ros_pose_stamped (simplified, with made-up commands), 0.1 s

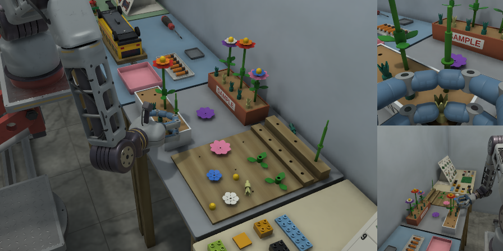R 576 -356 86, 76 58 -29, 61 -80 2, 0, tips 18 -8 130, 18 5 130, -18 11 130, -18 -9 130. Base. Camera 282 -1105 734, 33 69 -64, 90 -43 0
pose: {position: {x: 0.5762, y: -0.3564, z: 0.0857}, orientation: {x: -0.759, y: -0.262, z: -0.567, w: 0.184}}
gripper: {position: 0.0000}
thumb: {thumb_x: 0.0180, thumb_y: -0.0080, thumb_z: 0.1299}
index: {index_x: 0.0184, index_y: 0.0050, index_z: 0.1298}
middle: {middle_x: -0.0184, middle_y: 0.0110, middle_z: 0.1302}
ring: {ring_x: -0.0184, ring_y: -0.0095, ring_z: 0.1301}
base: {forward: 0.0000, left: 0.0000, turn_left: 0.000}

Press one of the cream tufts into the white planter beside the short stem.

pose: {position: {x: 0.5762, y: -0.3564, z: 0.0777}, orientation: {x: -0.759, y: -0.262, z: -0.567, w: 0.184}}
thumb: {thumb_x: 0.0180, thumb_y: -0.0060, thumb_z: 0.1295}
index: {index_x: 0.0184, index_y: 0.0029, index_z: 0.1292}
middle: {middle_x: -0.0184, middle_y: 0.0087, middle_z: 0.1290}
ring: {ring_x: -0.0184, ring_y: -0.0076, ring_z: 0.1289}
